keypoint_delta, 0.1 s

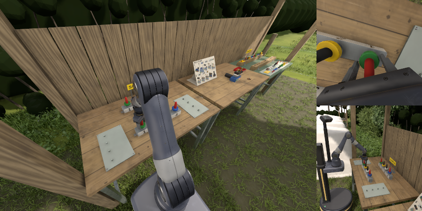R -124 639 499, 0 100 0, -42 0 -91, 65. Base. Camera 1579, 0 67 74, 100 0 0

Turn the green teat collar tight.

R500497499501499501501499501 B500500500
